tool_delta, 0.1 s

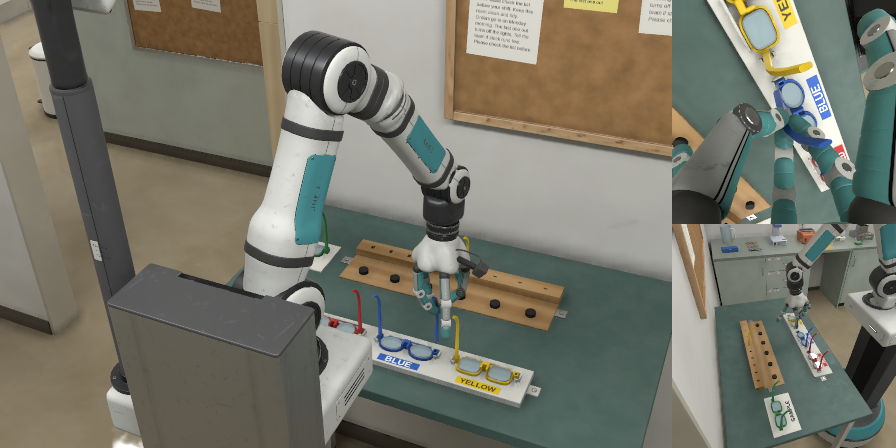R 141 1018 1252, -5 99 -15, -96 -1 27, 0, tips 0 -6 145, 89 -29 145, 6 6 146, -5 7 147, -100 -33 140. Base. Camera 1146, -3 55 84, 100 5 0

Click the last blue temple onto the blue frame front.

R508501507499498499515t500523483i501500500m486482484r515479481l500500500
